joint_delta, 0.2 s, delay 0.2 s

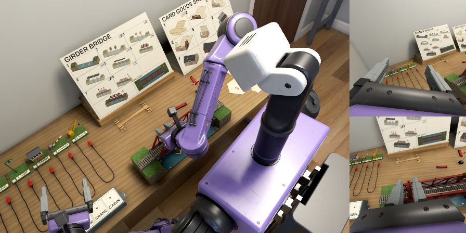R joints 132 1 71 125 40 106 98, 399 30 188, 80 -12 -59, -15 -99 0, 26. L joints 21 0 -125 138 22 129 -101, 428 382 283, 90 -43 -9, -43 -83 -36, 94. Torso joints 738. Base. Camera -26 335 964, 45 -39 -81, -74 -66 -9

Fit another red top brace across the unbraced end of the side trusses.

R500503499503499499501500 L500499497502498499501500 B500500482
